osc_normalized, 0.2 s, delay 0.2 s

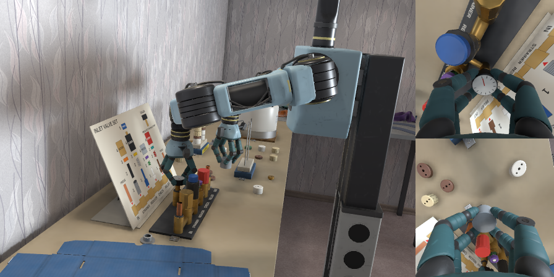R 322 -144 921, 0 0 -100, -86 51 0, 17, tips 19 -17 129, 19 16 130, -19 14 130, -19 -14 130. L 439 49 895, 0 -2 -100, 86 51 -1, 18, tips 19 17 129, 19 -18 130, -19 -18 130, -19 18 130. Base. Camera 112 1200 1348, 20 -95 -25, -97 -22 7

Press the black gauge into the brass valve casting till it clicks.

[0.000, 0.000, 0.000, 0.000, 0.000, 0.000, 0.97, 0.000, 0.000, 0.000, 0.000, 0.000, 0.000, 0.000, 0.000, 0.000, 0.000, 0.000, 0.000, 0.000, 0.002, -0.025, 0.000, 0.000, 0.000, 0.95, 0.000, 0.000, 0.000, 0.000, 0.000, 0.000, 0.000, 0.000, 0.000, 0.000, 0.000, 0.000, 0.000, 0.000, 0.000]
